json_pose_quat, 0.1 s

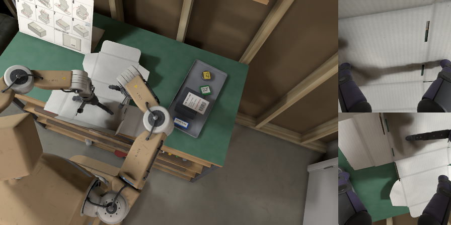R 480 -129 110, 9 15 -99, 19 97 16, 126, tips 0 -101 126, 0 102 129. L 421 46 -4, 0 -1 -100, 2 100 -1, 126, tips 0 101 126, 0 -103 128. Base. Camera 39 -371 1230, 37 3 -93, 32 -94 9
{"right": {"position": [0.480, -0.129, 0.110], "rotation": [0.037, 0.096, 0.992, 0.078], "gripper": 0.126, "thumb": [0.000, -0.101, 0.126], "index": [0.000, 0.102, 0.129]}, "left": {"position": [0.421, 0.046, -0.004], "rotation": [0.002, 0.010, 1.000, -0.004], "gripper": 0.126, "thumb": [0.000, 0.101, 0.126], "index": [0.000, -0.103, 0.128]}, "base": [0.000, 0.000, 0.000]}

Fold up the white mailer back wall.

{"right": {"position": [0.462, -0.149, 0.105], "rotation": [-0.041, 0.245, 0.960, 0.125], "thumb": [0.000, -0.102, 0.126], "index": [0.000, 0.102, 0.128]}, "left": {"position": [0.420, 0.047, -0.012], "rotation": [-0.001, 0.006, 1.000, 0.000], "thumb": [0.000, 0.097, 0.129], "index": [0.000, -0.098, 0.132]}}
